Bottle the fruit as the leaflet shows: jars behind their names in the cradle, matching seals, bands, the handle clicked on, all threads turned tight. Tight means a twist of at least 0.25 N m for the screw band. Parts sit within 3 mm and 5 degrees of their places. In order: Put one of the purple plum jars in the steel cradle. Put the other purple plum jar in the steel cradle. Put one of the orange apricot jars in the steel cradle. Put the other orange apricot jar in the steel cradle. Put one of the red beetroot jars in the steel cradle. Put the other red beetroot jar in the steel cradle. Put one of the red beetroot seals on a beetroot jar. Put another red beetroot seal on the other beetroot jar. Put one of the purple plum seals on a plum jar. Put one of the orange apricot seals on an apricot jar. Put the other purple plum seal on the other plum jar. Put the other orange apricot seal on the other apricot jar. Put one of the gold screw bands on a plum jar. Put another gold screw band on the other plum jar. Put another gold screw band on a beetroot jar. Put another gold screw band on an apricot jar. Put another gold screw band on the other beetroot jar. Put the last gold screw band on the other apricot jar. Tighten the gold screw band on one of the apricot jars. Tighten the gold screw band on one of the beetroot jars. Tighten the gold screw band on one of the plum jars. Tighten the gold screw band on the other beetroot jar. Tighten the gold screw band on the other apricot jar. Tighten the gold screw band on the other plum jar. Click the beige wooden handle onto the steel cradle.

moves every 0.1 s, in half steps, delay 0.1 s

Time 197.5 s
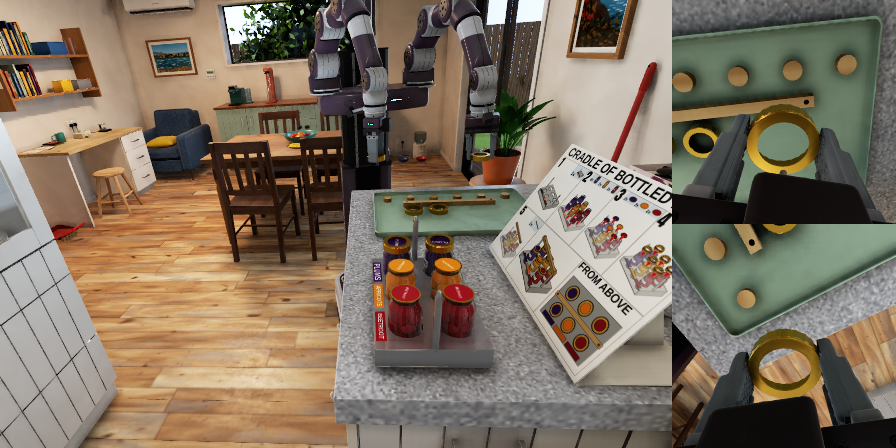C525 R526575531501600499463500407055e510464571 L607578531507600504596494474056e594472575

R442498599502504501500 L480480517502466501500
R445500594
R456500577502502501500
R468498556
R482498531
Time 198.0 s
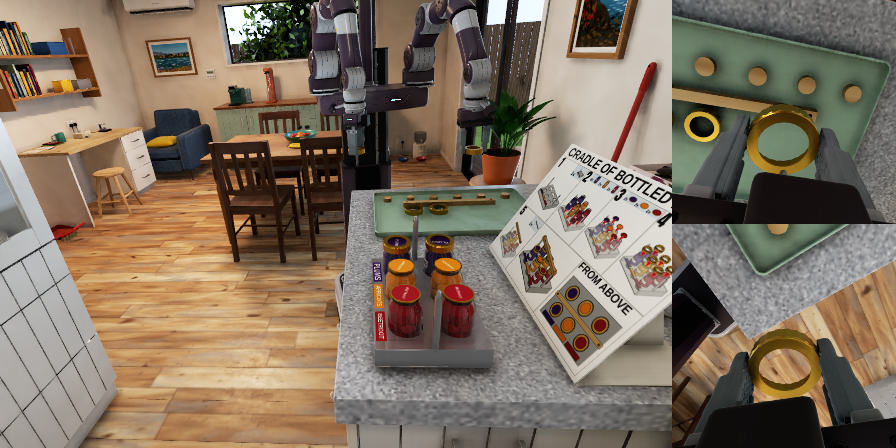C525 R512575554500600499461500408055e504454580 L604575534505600506600495495056e592467577

hold
L499498502
hold
hold
hold
L500498503
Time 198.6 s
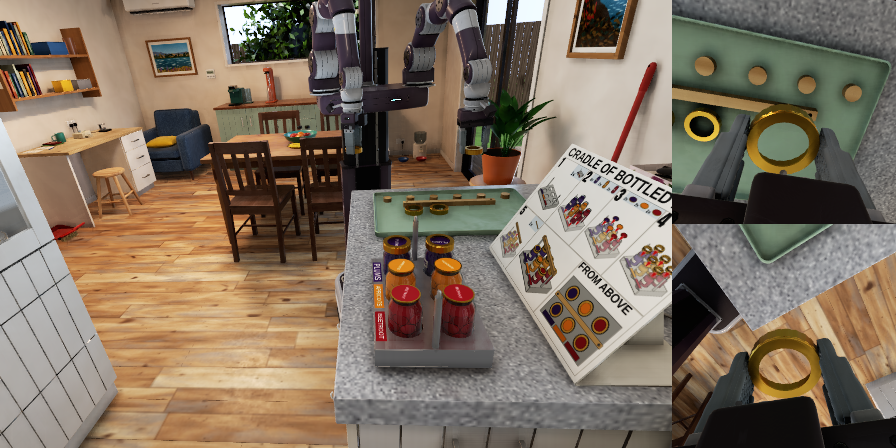C525 R511575556500600500461500408055e503453582 L604575534505600506600495495056e592467577

hold
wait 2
B500498500
B499491501
B498481502
B498471502
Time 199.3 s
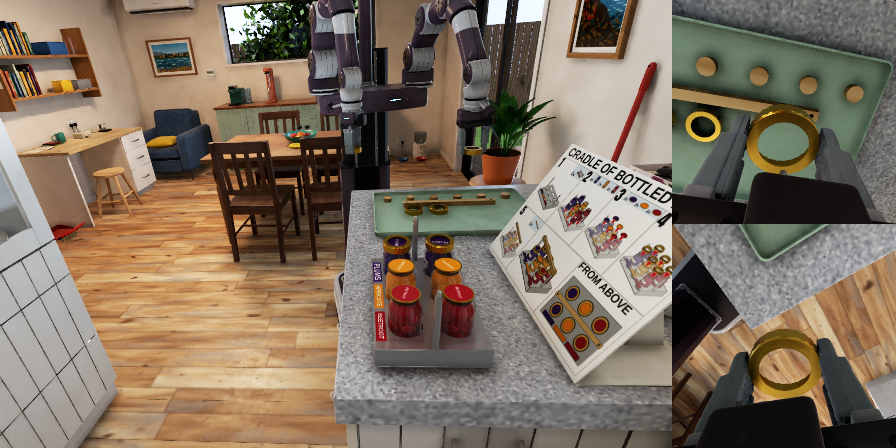C525 R509575556499600500461500408055e501453582 L602576534505600506600495495056e590467577

B497462503
B496453504
B495446504
B495441505
B495437505
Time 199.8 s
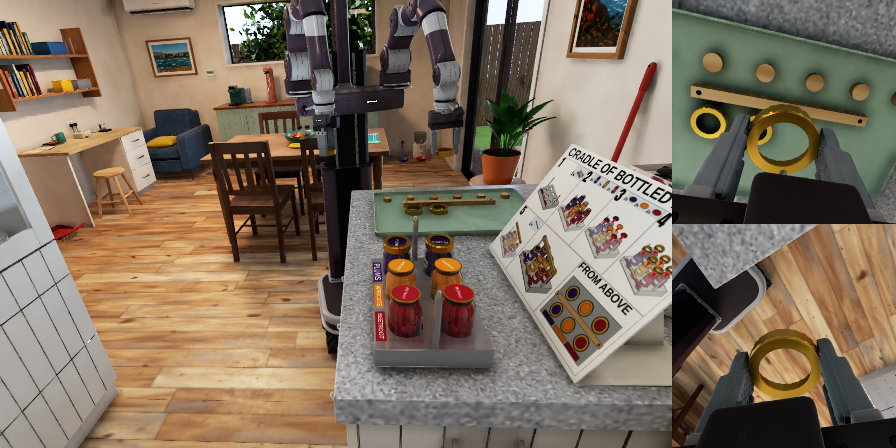C525 R485575555500600500462500408055e479453580 L578575534505600506600495496056e569467577

B494434505
B494434506
B495434506
B495437505
B495439505
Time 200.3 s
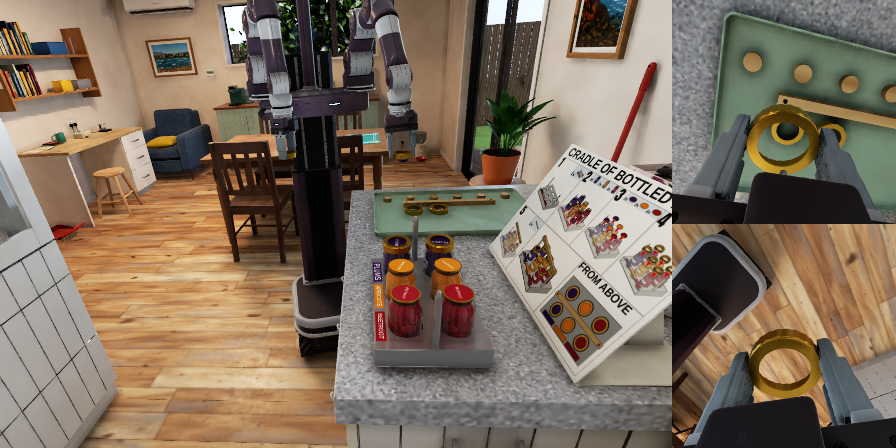C525 R450575552500600500464500407055e445453577 L544575533505600506600495498056e535467576

B495445504
B496452504
B497459503
B497468502
B498478502
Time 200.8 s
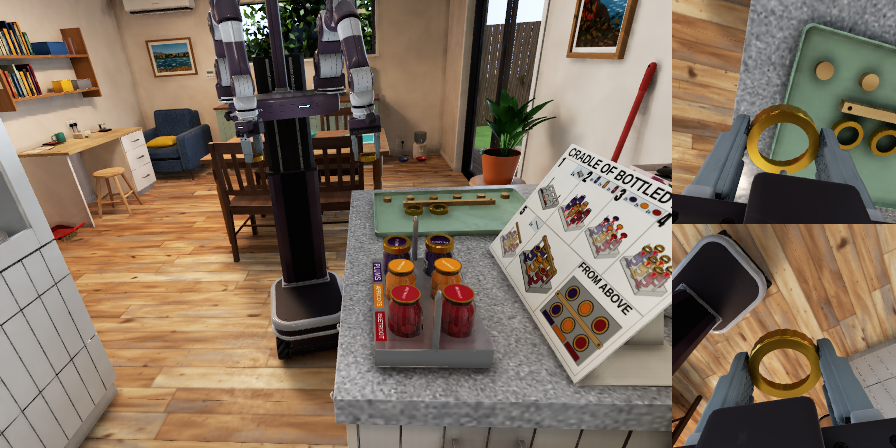C525 R424575549500600500465500406055e417453574 L518575531506600506600494500056e507467574

R505498504 B499488501
B500495501
B504497502
B508495504
B513492507
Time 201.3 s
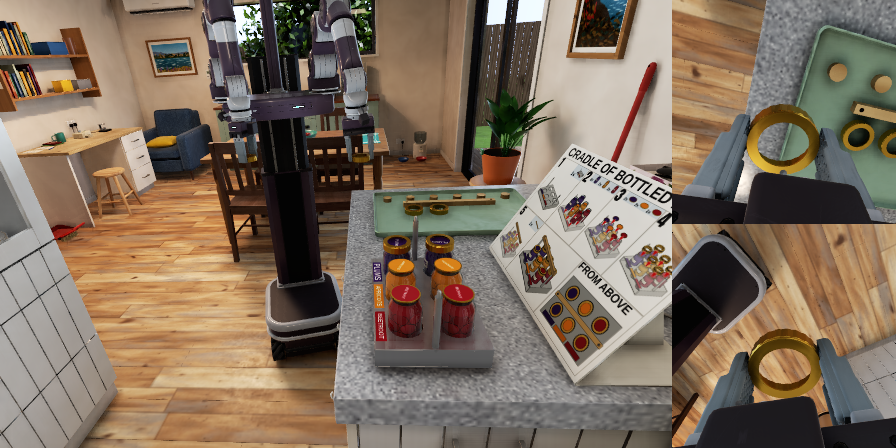C525 R421575548500600500466500406055e411453573 L515575531505600506600495501056e501467574

B518488510
B522485512
B527482514
B531480517
B534478519
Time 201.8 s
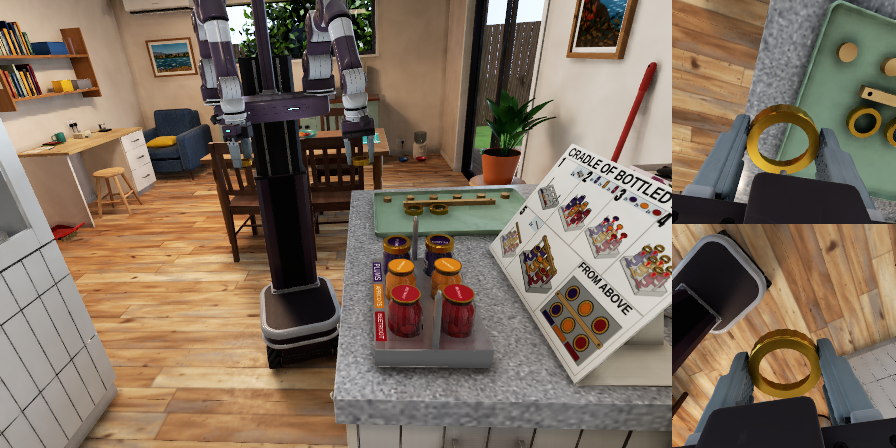C525 R419575534500600500470500405055e409453560 L514575521505600506600495505056e498467564

B539475521
B543472522
B546470524
B548468526
B551466528
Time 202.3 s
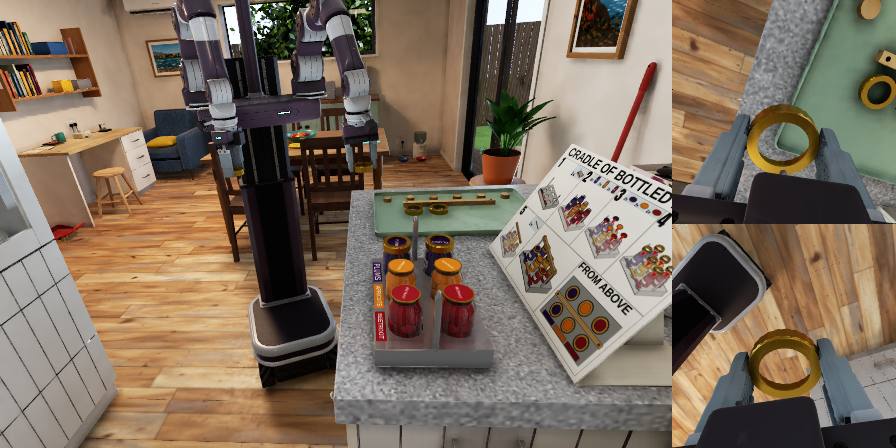C525 R419575507500600500479500402055e406453534 L515575503504600507599495514056e495467545

B554465529
B556464530
B558463531
B560462532
B560461532
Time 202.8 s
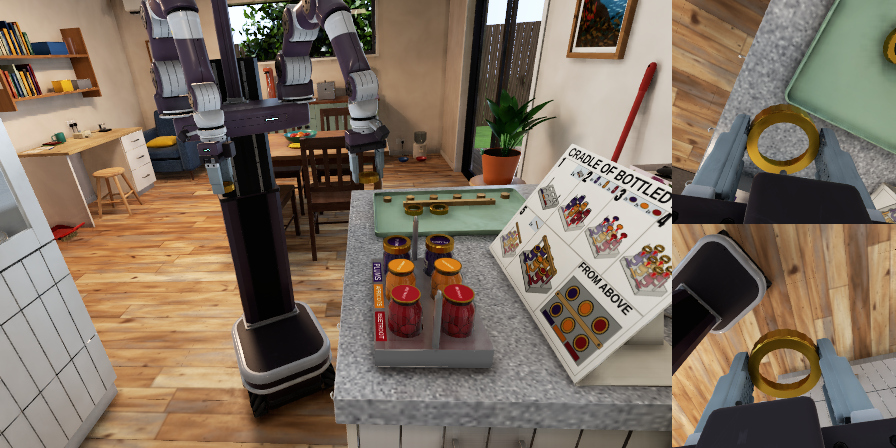C525 R422575472500600500490500401055e406453497 L517575478503600507597495525056e493467519

B561461532
B562460533
L500498503 B562460533
B560461532
B560462532
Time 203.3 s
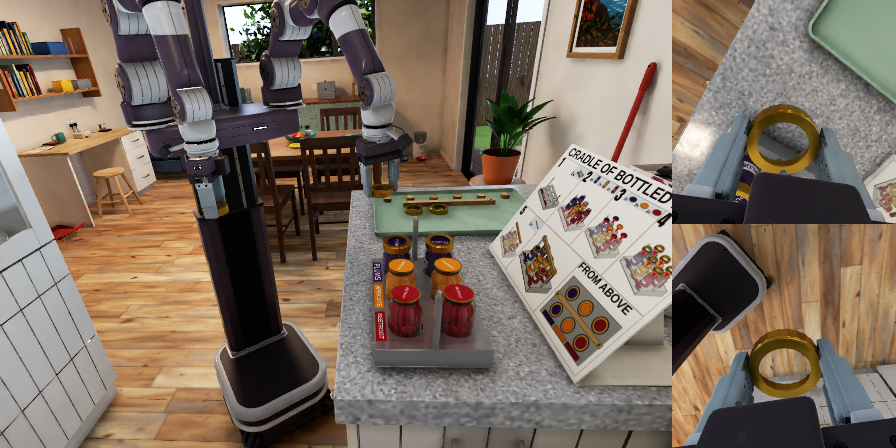C525 R429575434500600500502500400055e411453457 L523575452503600508593495537056e494467489

R499498504 B559462531
B558463531
B556464530
B554465529
B551467528
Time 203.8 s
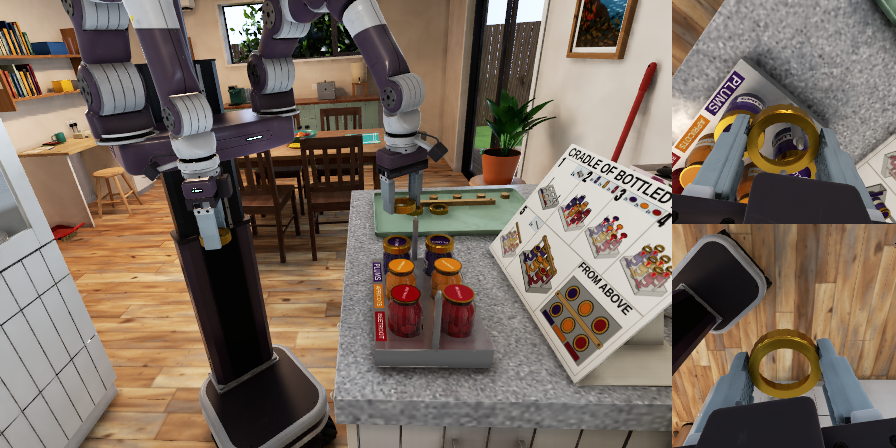C525 R441575399500600500514500401055e420453420 L532575428502600508588495548056e499467462

B548469526
B546470524
B543472522
B538475521
B534477519
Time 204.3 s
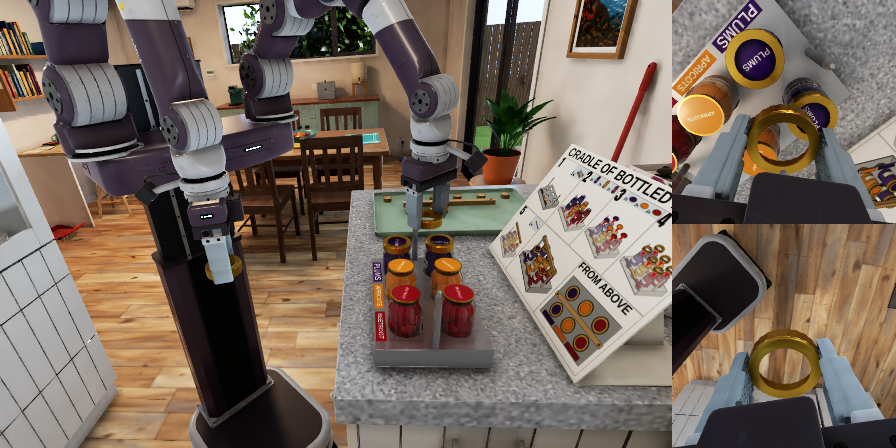C525 R453575372500600500524500403055e431453390 L542575409501600508583495556056e505467439

B531479516
B526483514
B522486512
B518488510
B513491507
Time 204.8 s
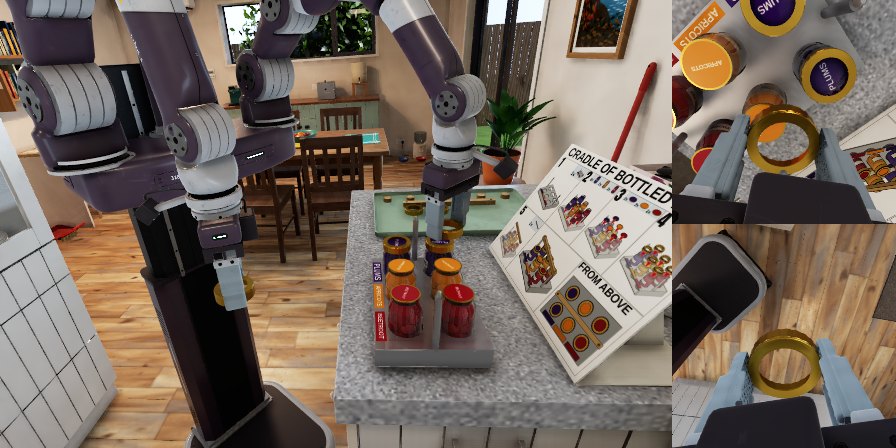C525 R462575357500600500529500404055e439453372 L548575399500600508580495560056e510467426

B508494504
hold
hold
hold
hold
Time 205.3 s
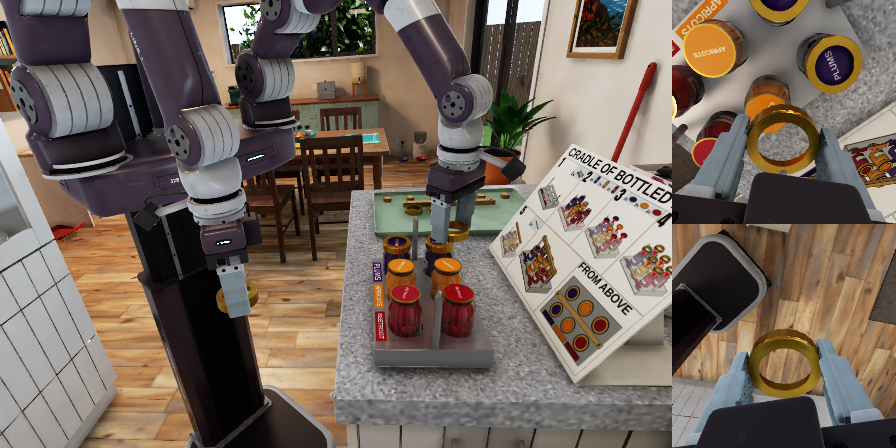C525 R463575354500600500530500405055e441453368 L549575397500600508579495561056e512467423

hold
hold
hold
hold
hold
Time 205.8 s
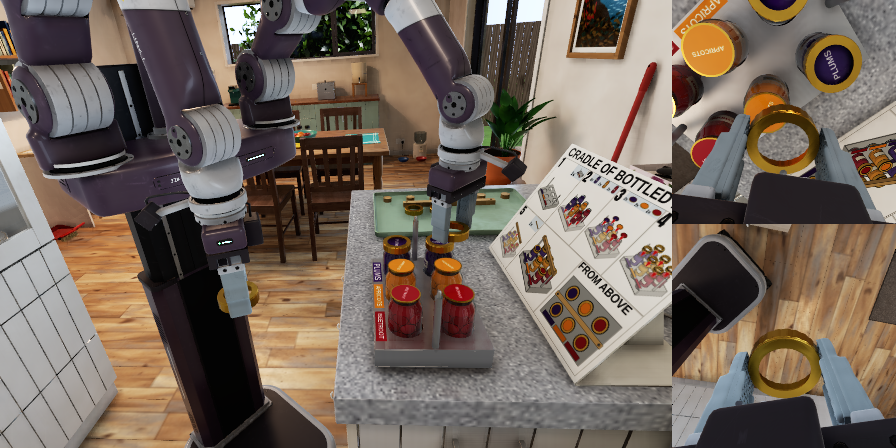C525 R464575354500600500530500405055e441453368 L549575397500600508579495561056e512467423

L492502494
L491508486500502500500
L491514486500504500500
L493516490498504499500
L495508496
